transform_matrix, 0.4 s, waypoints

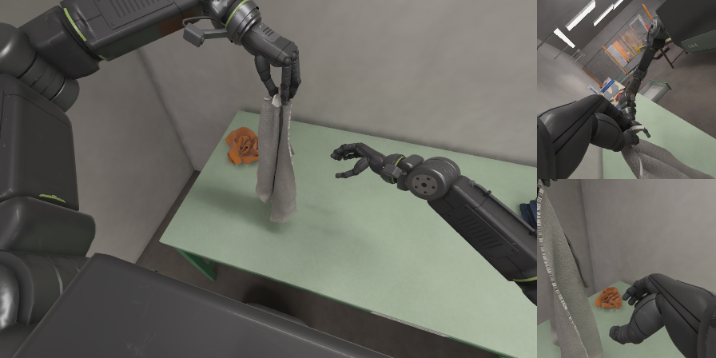R 512 -47 1156, -10 70 -71, 93 32 18, 44, tips 12 11 104, 18 68 105, 3 68 105, -10 69 102, -24 70 92. L 469 100 1352, -5 -25 -97, 16 95 -26, 2, tips 15 -29 106, 18 -44 106, 4 -43 106, -11 -39 103, -23 -40 92. Base. Head 17 54. Camera 124 21 1585, 55 17 -81, 29 -96 0
right matrix: -0.355 0.930 -0.100 0.512 0.643 0.320 0.696 -0.047 0.679 0.183 -0.711 1.156; gripper: 0.044; thumb: 0.012 0.011 0.104; index: 0.018 0.068 0.105; middle: 0.003 0.068 0.105; ring: -0.010 0.069 0.102; little: -0.024 0.070 0.092
left matrix: -0.986 0.160 -0.051 0.469 0.168 0.952 -0.255 0.100 0.008 -0.260 -0.966 1.352; gripper: 0.002; thumb: 0.015 -0.029 0.106; index: 0.018 -0.044 0.106; middle: 0.004 -0.043 0.106; ring: -0.011 -0.039 0.103; little: -0.023 -0.040 0.092
base: 0.000 0.000 0.000
head: 0.299 0.948

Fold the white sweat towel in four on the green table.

right matrix: -0.137 0.991 -0.003 0.517 0.562 0.080 0.823 -0.022 0.816 0.111 -0.568 1.168; thumb: 0.013 0.011 0.104; ring: -0.010 0.068 0.102; little: -0.023 0.071 0.091
left matrix: -0.986 0.161 -0.051 0.469 0.169 0.952 -0.254 0.100 0.008 -0.259 -0.966 1.352; gripper: 0.000; thumb: 0.019 -0.071 0.080; index: 0.015 -0.019 0.093; middle: 0.004 -0.029 0.098; ring: -0.010 -0.038 0.102
